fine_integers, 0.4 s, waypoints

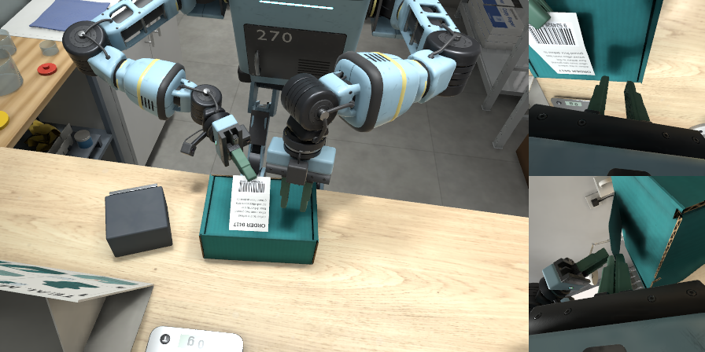R 543 -41 130, 77 62 -17, -19 -2 -98, 0. L 614 55 156, 20 -1 -98, 9 100 1, 25. Base. Camera 1080 55 765, -65 -8 -76, -15 99 3
54318,-4051,13037,-15566,8490,-5780,15,61409,5544,15590,1308,29365,-52,2500,0,0,0

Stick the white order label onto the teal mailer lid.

53625,-4037,11188,-15558,8484,-5779,0,62595,-1645,12030,1298,29326,-61,2500,-2,-5,0
